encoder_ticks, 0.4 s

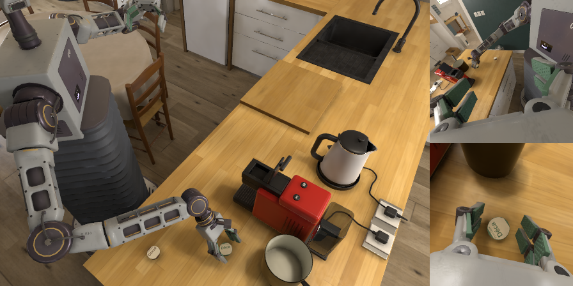R joints 8 64 -21 99 -152 68 71, 578 -579 41, 41 -42 -81, -71 -70 0, 75. L joints 58 49 -23 120 -51 88 -31, 383 99 512, -23 -82 -53, -96 27 -1, 112. Torso joints 484. Camera 480 -914 1041, 10 63 -77, 99 -16 0
2138,2778,1814,3172,322,2827,2858,75,2709,2602,1789,3417,1465,3049,1700,112,484

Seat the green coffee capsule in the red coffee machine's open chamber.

2136,2780,1815,3171,326,2822,2853,40,2709,2601,1789,3416,1465,3049,1700,112,484
